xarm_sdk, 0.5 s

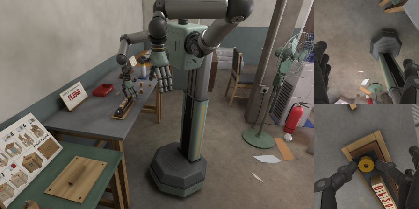R 374 -259 68, 0 0 -100, -48 88 -1, 30, tips 0 -25 145, 23 77 145, 0 22 146, -23 78 145. L 418 361 431, 1 0 -100, 0 -100 0, 126, tips 0 76 145, 23 -74 147, 0 -74 147, -23 -74 147. Base. Camera 766 1040 757, -39 -77 -50, -89 45 0
right.set_servo_cartesian([373.7, -259.3, 67.6, -179.7, 0.1, -151.5])
right.set_gripper_position(200)
right.move_thumb(0.0, -25.3, 144.9)
right.move_index(23.0, 77.5, 144.9)
right.move_middle(0.0, 22.0, 146.2)
right.move_ring(-23.0, 77.9, 145.4)
left.set_servo_cartesian([418.1, 361.3, 430.7, -179.9, -0.3, -0.1])
left.set_gripper_position(850)
left.move_thumb(0.0, 75.7, 144.9)
left.move_index(23.0, -74.0, 146.6)
left.move_middle(0.0, -74.0, 146.6)
left.move_ring(-23.0, -74.0, 146.6)
base.move(0.0, 0.0, 0.0)

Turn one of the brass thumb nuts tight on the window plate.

right.set_servo_cartesian([373.4, -260.3, 69.1, -179.6, -0.3, -86.3])
right.set_gripper_position(211)
right.move_thumb(0.0, -25.8, 144.9)
right.move_index(23.0, 101.7, 129.8)
right.move_middle(0.0, 23.5, 146.2)
right.move_ring(-23.0, 101.9, 129.8)
left.set_servo_cartesian([418.3, 361.4, 430.9, -179.9, -0.3, -0.1])
base.move(0.1, -0.1, 0.0)
